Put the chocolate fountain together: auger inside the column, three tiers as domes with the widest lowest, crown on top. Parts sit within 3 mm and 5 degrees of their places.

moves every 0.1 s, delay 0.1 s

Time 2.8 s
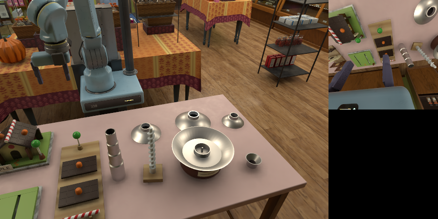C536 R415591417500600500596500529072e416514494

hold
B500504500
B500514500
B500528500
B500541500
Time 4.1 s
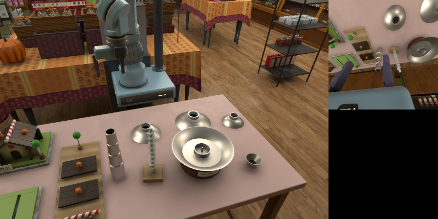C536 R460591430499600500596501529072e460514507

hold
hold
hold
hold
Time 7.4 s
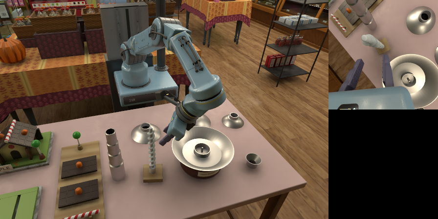C536 R495622386444582513523500597046e498563454

R476512502500500500495
R481511500
R487508498499500500460
R494504498499500500460
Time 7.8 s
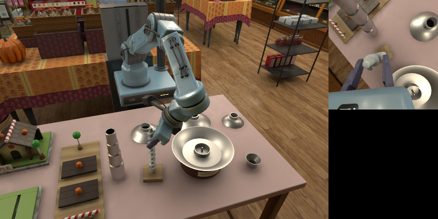C536 R486627387444582513523500597043e494560454

R497502498
hold
hold
hold
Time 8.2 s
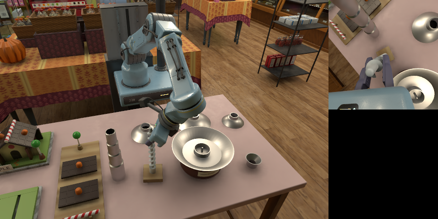C536 R484629386444582513523500597022e493560454

R500499500
R500494500
R500487500
R500482500
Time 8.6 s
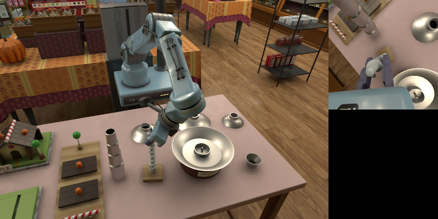C536 R484628386444582513523500597022e493560454

R500480500
R498474499500495501500
R498468499500491500500
R507464502500487500500
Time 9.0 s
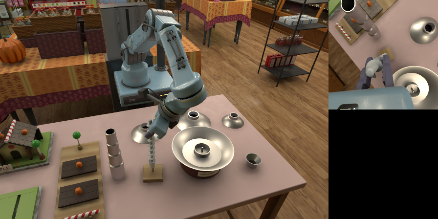C536 R484619386443582511520501598022e492556456

R518465505500484500500
R530473509500483500500
R537482511500482500500
R543492512500482501500
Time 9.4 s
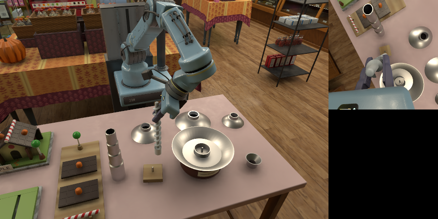C536 R490605388443582498498501600022e494548464

R545497512500483501500
R546502513500483500500
R546506513500483499500
R542509512500483500500
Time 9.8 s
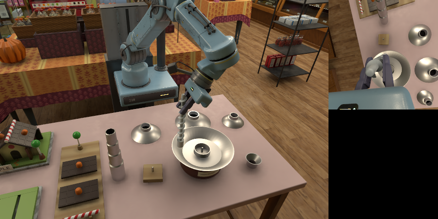C536 R510603393444581483472500596022e501545471

R537512510500484500500
R527511507500487500500
R516508504500491499500
R506504501
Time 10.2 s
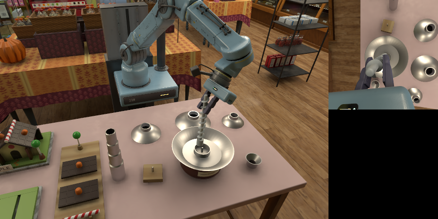C536 R526607397450581471450500587022e506545475

R502501501500499500500
R500500500
hold
R499501500
